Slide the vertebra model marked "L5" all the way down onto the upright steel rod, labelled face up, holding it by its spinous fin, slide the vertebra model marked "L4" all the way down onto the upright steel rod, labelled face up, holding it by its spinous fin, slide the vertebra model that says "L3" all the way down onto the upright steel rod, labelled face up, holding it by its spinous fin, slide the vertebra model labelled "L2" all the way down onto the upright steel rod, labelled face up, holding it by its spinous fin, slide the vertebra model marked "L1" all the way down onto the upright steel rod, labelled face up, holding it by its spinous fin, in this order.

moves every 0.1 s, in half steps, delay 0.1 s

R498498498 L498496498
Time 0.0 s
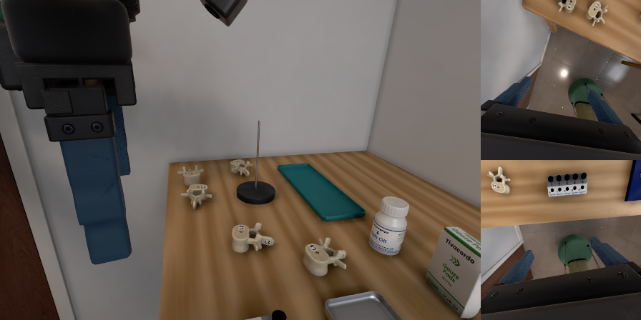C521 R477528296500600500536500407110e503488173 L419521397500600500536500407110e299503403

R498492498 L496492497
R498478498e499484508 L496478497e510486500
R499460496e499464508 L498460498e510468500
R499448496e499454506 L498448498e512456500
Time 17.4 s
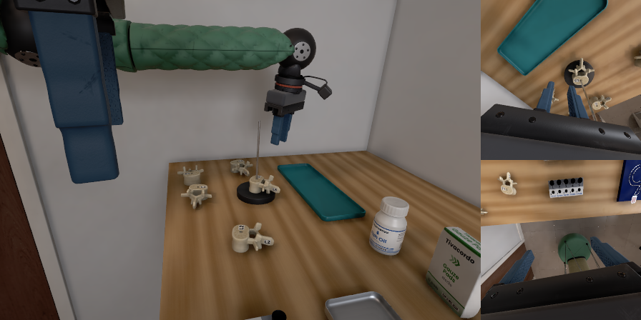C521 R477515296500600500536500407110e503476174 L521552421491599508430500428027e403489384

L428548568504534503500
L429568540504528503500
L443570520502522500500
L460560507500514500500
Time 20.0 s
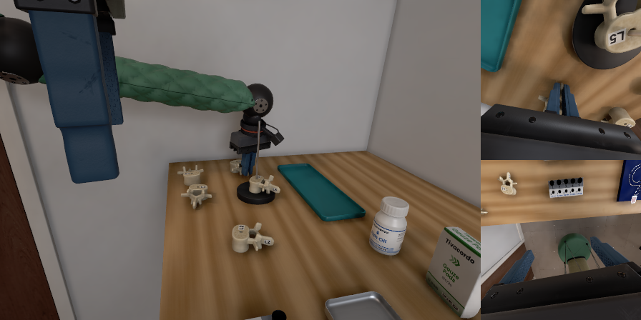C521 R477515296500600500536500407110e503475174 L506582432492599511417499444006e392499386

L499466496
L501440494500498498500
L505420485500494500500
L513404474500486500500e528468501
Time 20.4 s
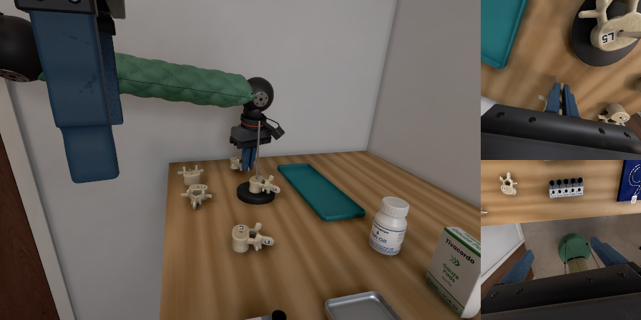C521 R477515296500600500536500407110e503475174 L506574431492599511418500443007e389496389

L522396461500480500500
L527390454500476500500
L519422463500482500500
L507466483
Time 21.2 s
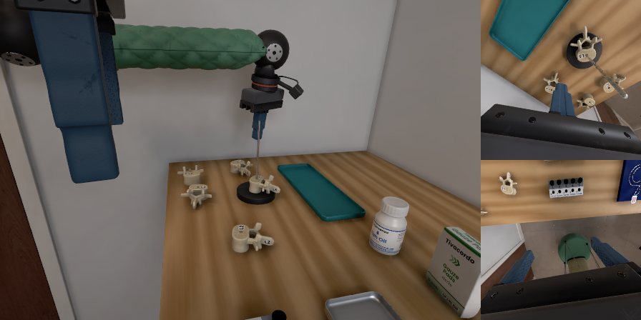C521 R477515296500600500536500407110e503475174 L511552423491599510427500431001e391491391

L488534518500508500500
L485554526500514500500
L483562527500512500500
R498498498 L486556520500508500500
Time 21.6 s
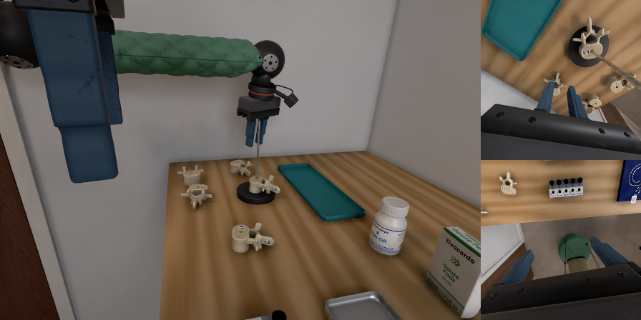C521 R477515296500600500536500407110e503475174 L509563428491599510423500437026e390493390

L490544512
L493534505502502500500
L496520501
hold
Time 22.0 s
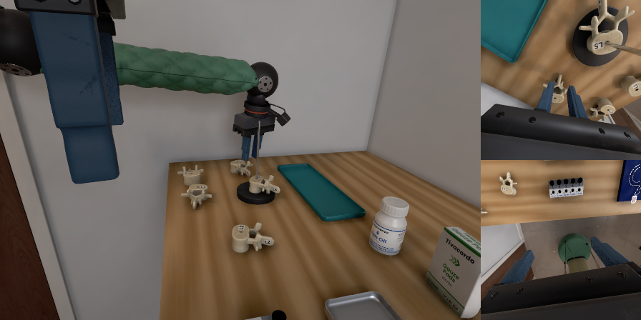C521 R477515296500600500536500407110e503475174 L508571430491599511421500438026e391496388

hold
hold
L496498497
L496506499
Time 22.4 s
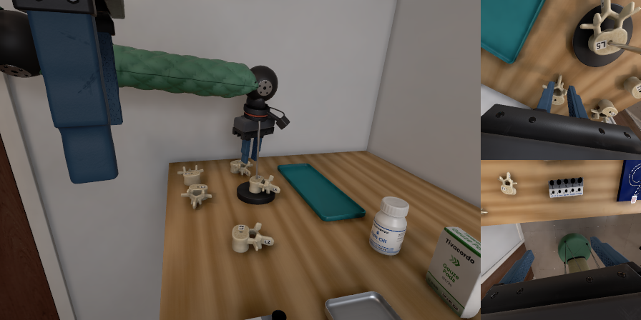C521 R476515296500600500536500407110e503475174 L507571430491599511421500438026e391496388

L496516499
L498532502
L495544503
L495540503
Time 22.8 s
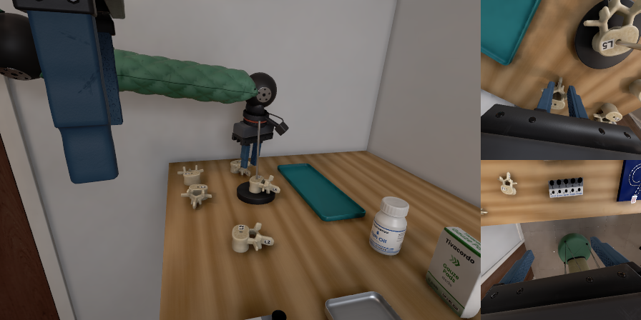C521 R477515296500600500536500407110e503475174 L507578431491599511421500438026e392498386

L496526501
L496510499
hold
hold
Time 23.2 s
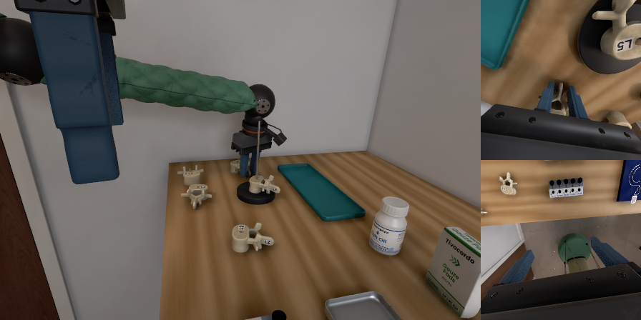C521 R477515296500600500536500407110e503475174 L507582432491599511421500438026e393499385

hold
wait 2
L498494498500500500474
L498494498
hold
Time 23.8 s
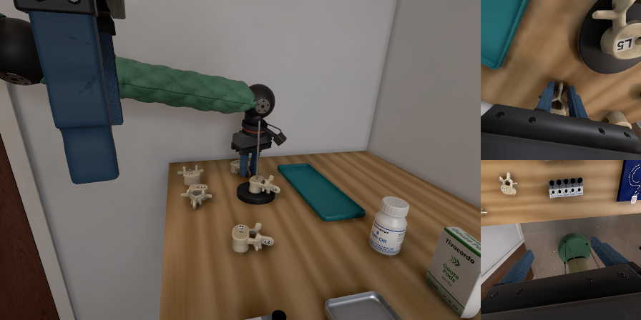C521 R477515296500600500536500407110e503475174 L507582432491599511421500438018e393499385

hold
hold
hold
L498488498
L498474498
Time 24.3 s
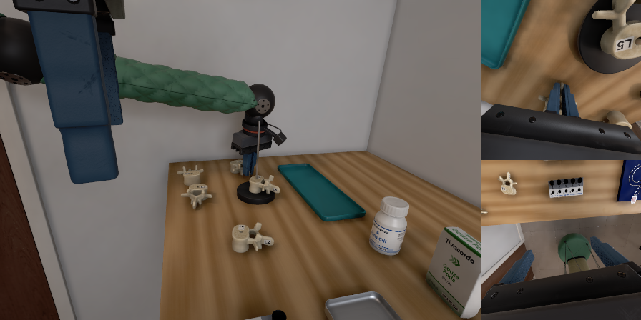C521 R477515296500600500536500407110e503475174 L507582432491599511421500438006e393499385

L499452496
L501434492
L507418483500496498500e521472506
L516406470500494500500
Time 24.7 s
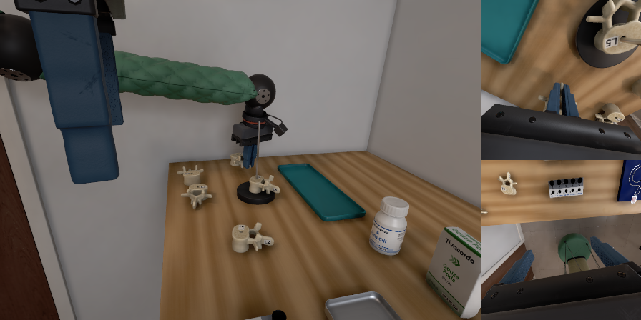C521 R476515296500600500536500407110e503475174 L507572431491599511421500438006e391496388

L522392459500488500500
L528382448498484500500
L529380442498480500500
L530380438500474502500
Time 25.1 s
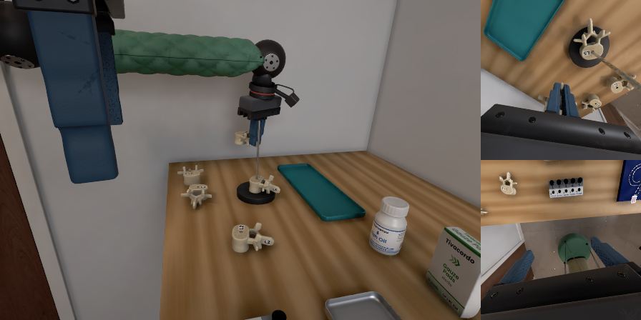C521 R477515296500600500536500407110e503475173 L512551423491599510428501431006e392490391

L531386431500468502500
L534394425500464500500
L532416425500464500500
L530450426500466502500e562486463
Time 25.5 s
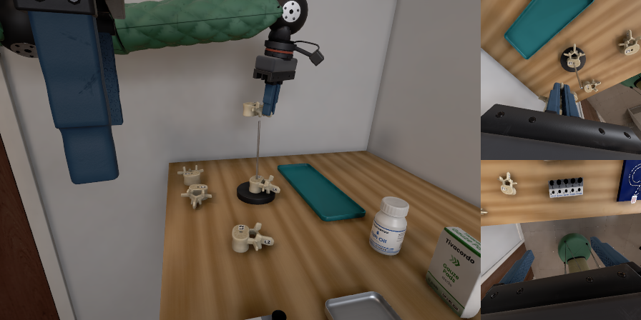C521 R477515296500600500536500407110e503475174 L519529409489599508445500416006e400486388

L521488443500474502500
L513516462500484500500
L503530482
L500530492
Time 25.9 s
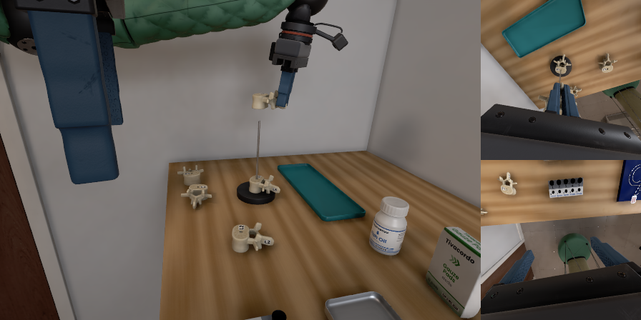C521 R477515296500600500536500407110e503475174 L523528399487599506460500409006e404487384

L499518496
L499506496
hold
hold
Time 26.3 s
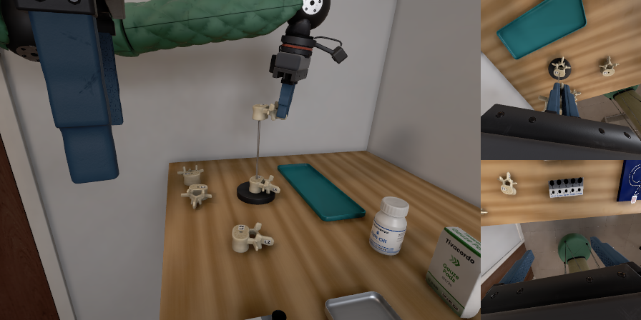C521 R477515296500600500536500407110e503475174 L524532399487599506459500409006e404489384

hold
L496496497
L494498497
L494500497
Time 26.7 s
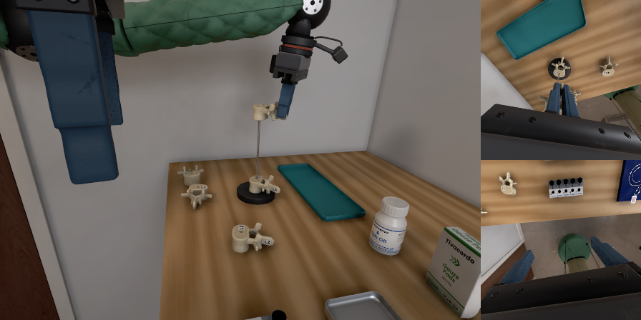C521 R477515296500600500536500407110e503475174 L523532399487599506459500409006e403489384

L496500497
L499500496
L499502496
L499504496
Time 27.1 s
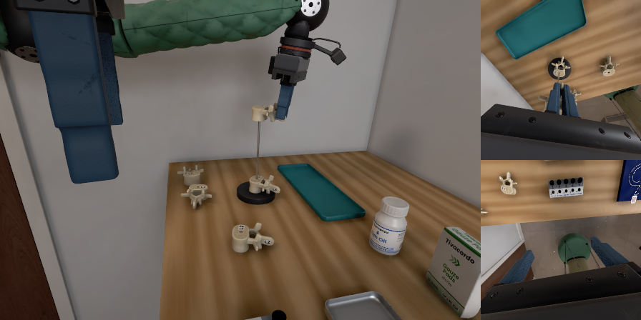C521 R477515296500600500536500407110e503475174 L523533399487599506459500409006e403489384

L498504498
hold
hold
hold
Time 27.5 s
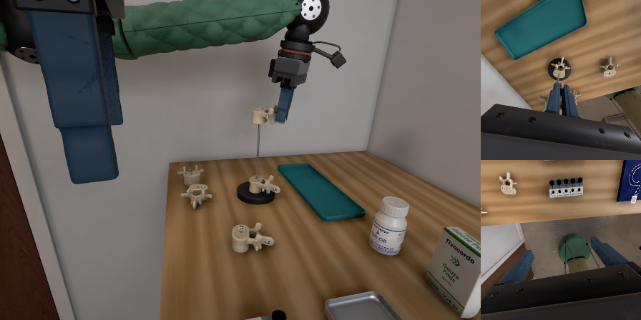C521 R477515296500600500536500407110e503475174 L523534399487599506459500409006e403489383

L497504495
L497516495
L499534496
L499550496
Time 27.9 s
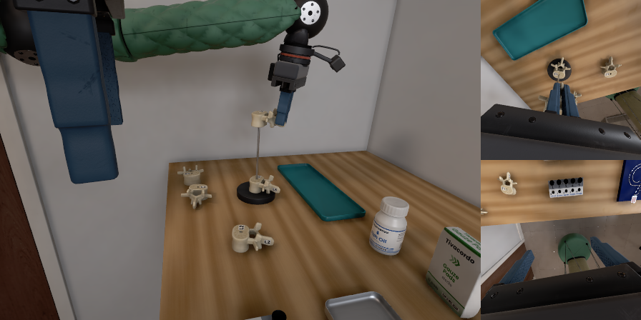C521 R476515296500600500536500407110e503475174 L523540399487599506459500409006e403491383

L499562496
L498568498
L496570497
L498570498
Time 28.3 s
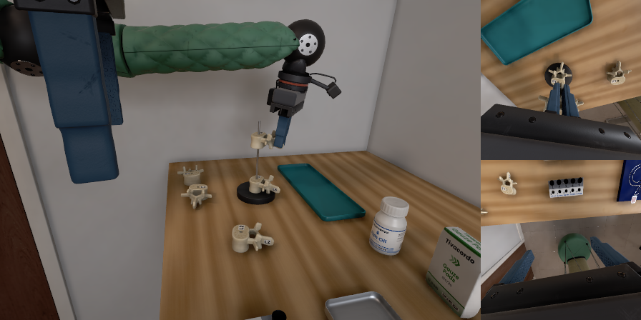C521 R477515296500600500536500407110e503475174 L523555399487599505459500409006e403496380

L499568496
L499564496
L497552495
L496540497
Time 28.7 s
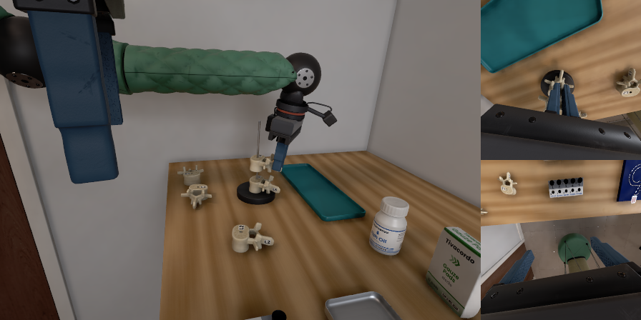C521 R477515296500600500536500407110e503475174 L523567399487599506459500409006e404501376

L498522498
L498510498
L499502496
hold
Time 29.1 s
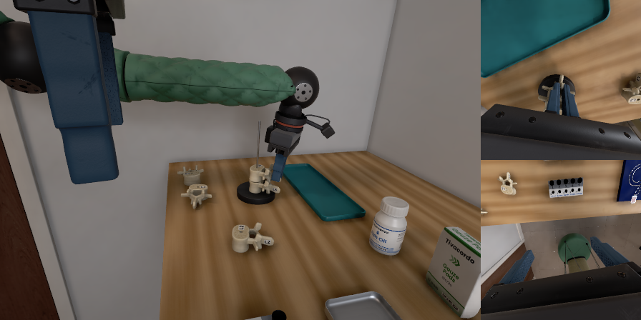C521 R477515296500600500536500407110e503475174 L523571399487599506459500409006e404502375

hold
L498496498500498500520
hold
hold
hold
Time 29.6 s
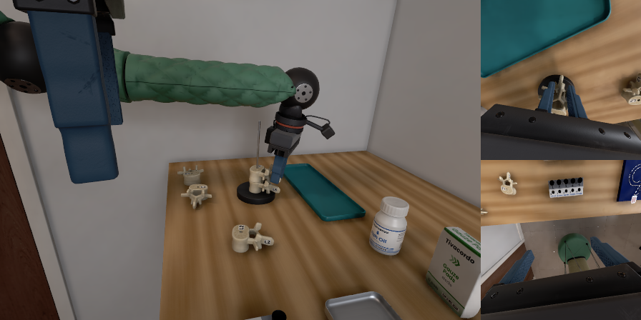C521 R477515296500600500536500407110e503475174 L523571399487599506460500408026e405502375

L499494496
L504486491
L511476484
L518464481500498500500
L521460484500494500500
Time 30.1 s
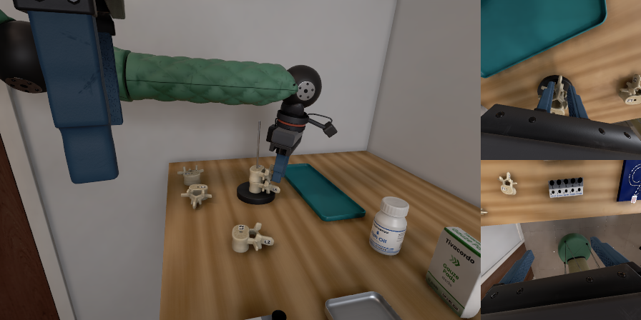C521 R477515296500600500536500407110e503475174 L525568397487599506460500408026e406501374

L514462501500486500500
L503468517500474500500
L489468537500456500500e530472493
L481464549500442500500
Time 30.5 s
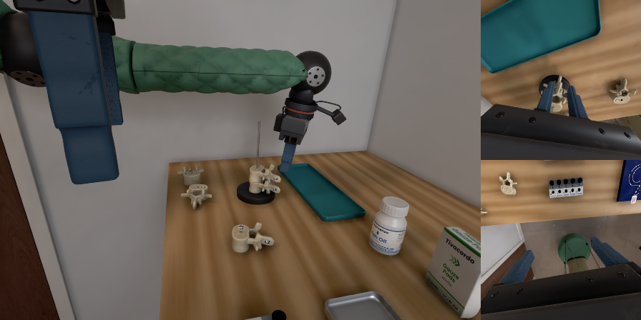C521 R477515296500600500536500407110e503475174 L527561400486599503478500403026e409497374

L469462559500434500500
L457470557500432500500
L445478555502430500500
L440484550500432500500
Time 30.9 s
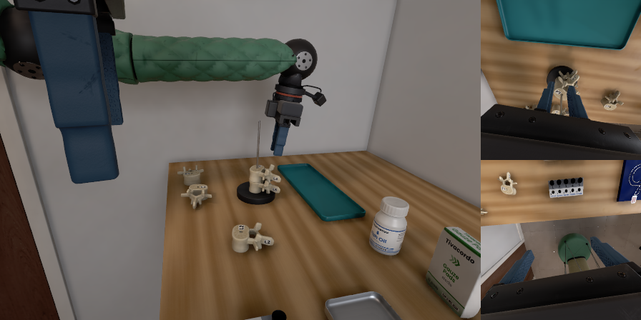C521 R477515296500600500536500407110e503475174 L521555411486599497520500402026e403497379

L428494546500432500500
L423502540500430500500
L418510533500432500500
L417512531500432500500
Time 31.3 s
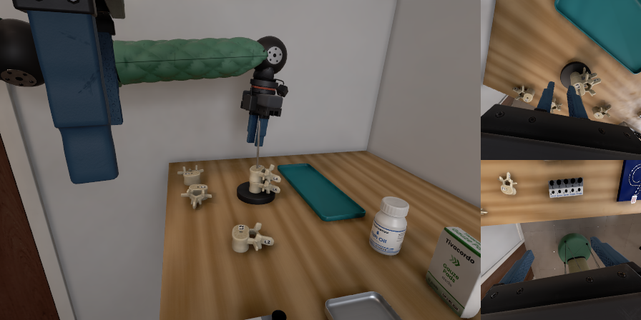C521 R476515296500600500536500407110e503475174 L506555421489599491564500423026e389503385

L413516528500430500500e434530516
L416518523500432500500
L412520524500432500500
L410522522500434500500
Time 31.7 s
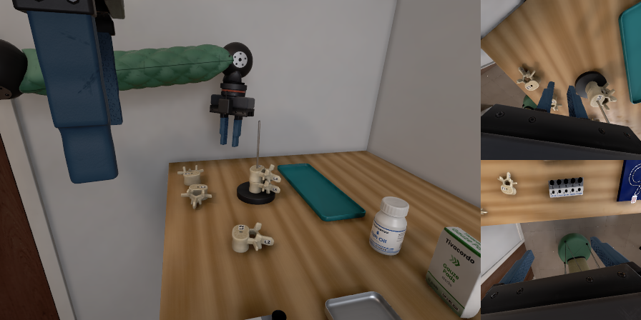C521 R476515296500600500536500407110e503476173 L486560428496599487595500469026e369510389

L411522520500434500500
L413524518500436500500
L419526517500440500500
L437524512498452500500
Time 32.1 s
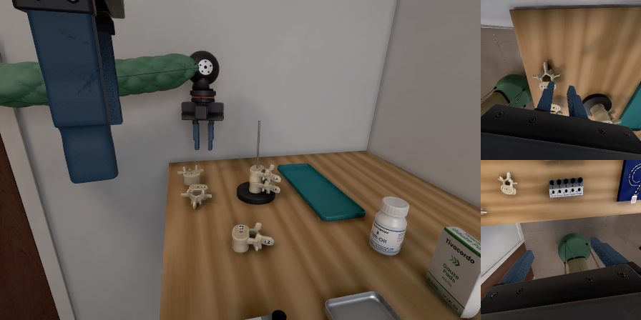C521 R476515296500600500536500407110e503476173 L470565432502599487600500510026e350517390

L458526504498470502500
L478526500500484502500
L493516497
hold
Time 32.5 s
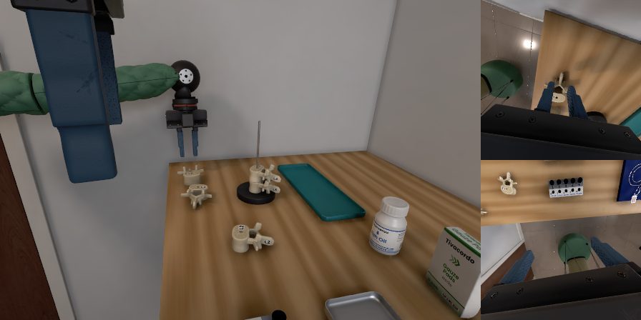C521 R477515296500600500536500407110e503476173 L463571433504599486596501529026e345520388

hold
L498494498
hold
hold
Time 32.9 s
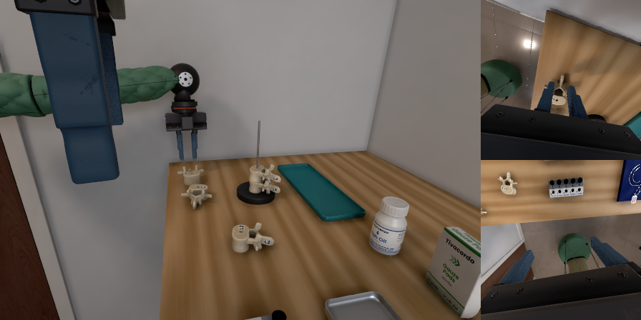C521 R476515296500600500536500407110e503476173 L463571433504599486596501529026e345520388

L498506498
L501518496
L501534494
L503542493
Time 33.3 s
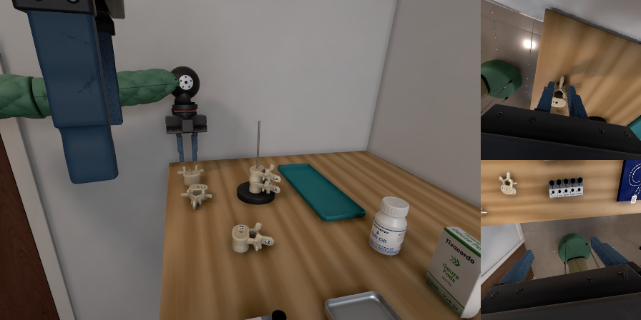C521 R477515296500600500536500407110e503476173 L463575433503599486596501529026e345522387

L501540492
L501528494
L498510498
hold
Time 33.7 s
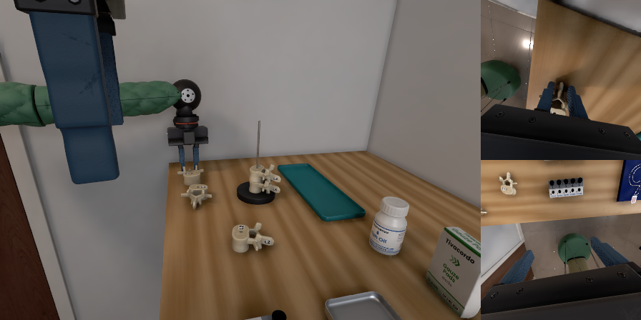C521 R477515296500600500536500407110e503476173 L464582432503599486596501529026e346524385

hold
hold
L498496498500500498474
hold
hold
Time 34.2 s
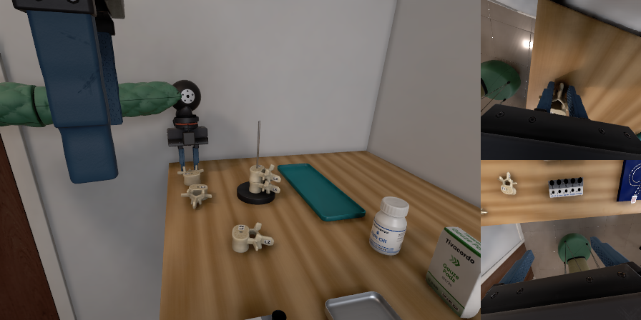C521 R477515296500600500536500407110e503476173 L464582432504599486596500529006e346524385

hold
L498494498
L498482498
L501466496500502500500e519486508
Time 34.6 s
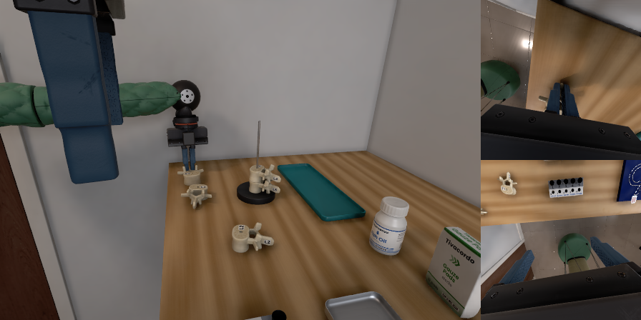C521 R477515296500600500536500407110e503476173 L464581432504599486596500529006e346524385

L505446493500510500500
L514436488500520500500
L531434477500536500500
L542440469500550500500
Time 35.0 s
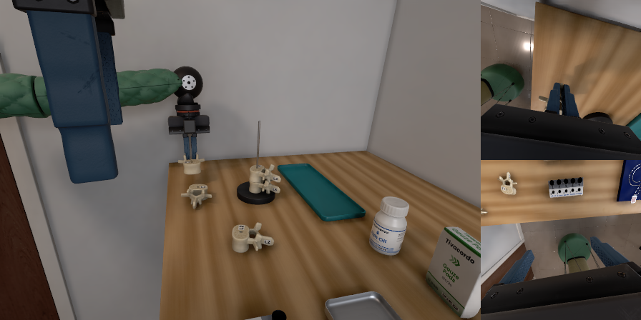C521 R476515296500600500536500407110e503475173 L468569429502599486600500510006e348519389

L551440465500562500500
L554438463500568500500
L556434462500570500500
L556434462500568500500
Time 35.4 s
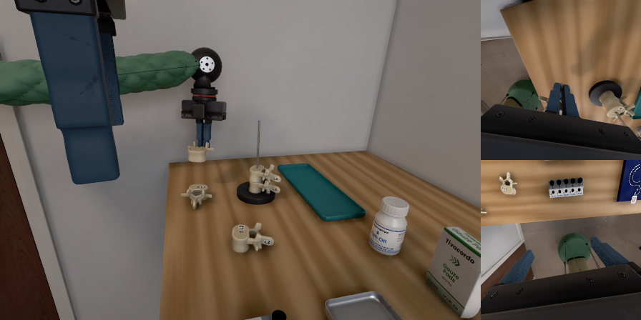C521 R477515296500600500536500407110e503475173 L480557422495599487593500462006e360513391

L556432462500568500500
L558432462500570500500
L558432464500570500500
L560430462500570500500
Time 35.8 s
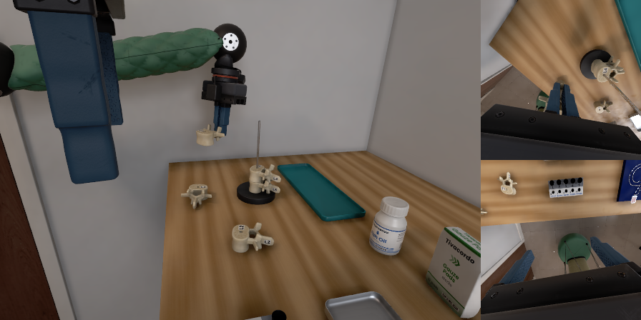C521 R477515296500600500536500407110e503475173 L492544415489599491563500422006e373505391

L560430462500568500500
L560430462500568500500
L564434461500570500500
L564444461500568500500
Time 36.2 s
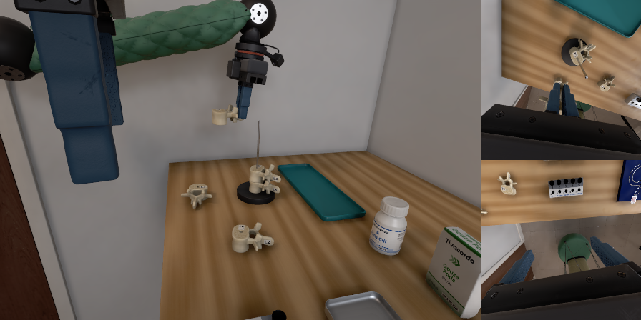C521 R477515296500600500536500407110e503475174 L504532409486599497525500403006e386496391

L569458460500570500500e586450475
L571470460500570500500
L563482467500562500500
L551494469500550498500
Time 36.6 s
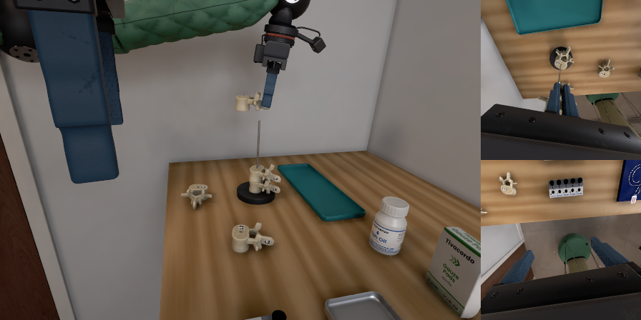C521 R477515296500600500536500407110e503475174 L518526401486599503477500403006e400488387

L532504480500534498500
L519512485500520498500
L507520493500510500500
L501522494
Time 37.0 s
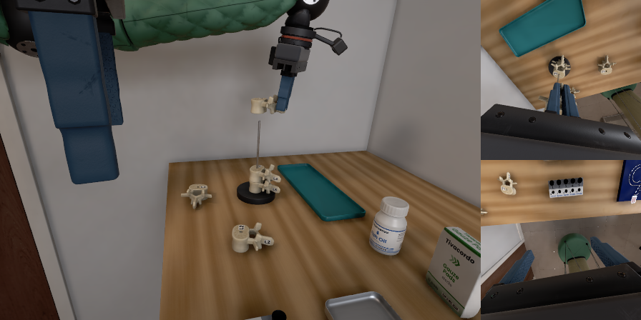C521 R476515296500600500536500407110e503475174 L523530399487599506460500409006e403487385

L499512496
L499502496
hold
hold
L498498498
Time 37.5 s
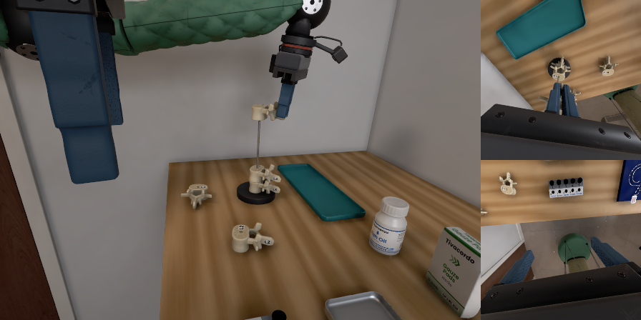C521 R477515296500600500536500407110e503475174 L524532399487599506460500408006e403488384

L498502498
L498504498
L498502498
L498502498
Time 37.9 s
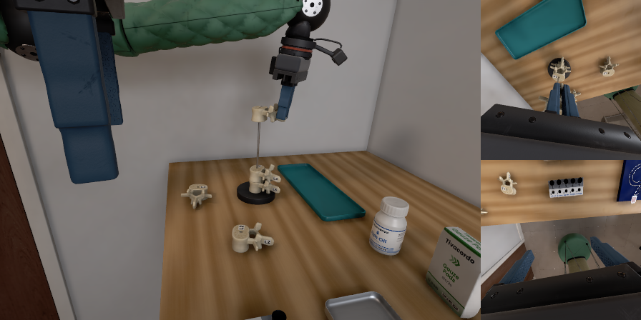C521 R477515296500600500536500407110e503475174 L524533399487599505460500408006e404488384

L499502496
hold
hold
hold
L499504496
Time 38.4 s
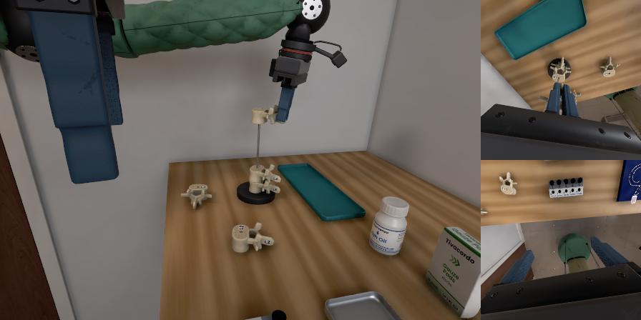C521 R477515296500600500536500407110e503475174 L524534399487599506460500408006e404489384

L499516496
L499536496
L498552498
L498564498
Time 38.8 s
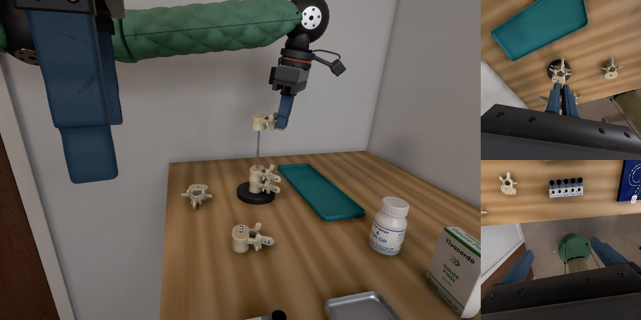C521 R476515296500600500536500407110e503475174 L524541399487599506460500409006e404491382

L498570498
L499570496
L499566496
L499552496
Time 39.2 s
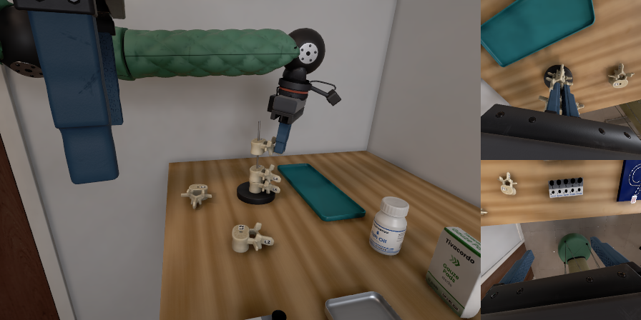C521 R477515296500600500536500407110e503475174 L524558399487599505460499408006e404496379

L499538496
L498522498
L499512496
L499502496
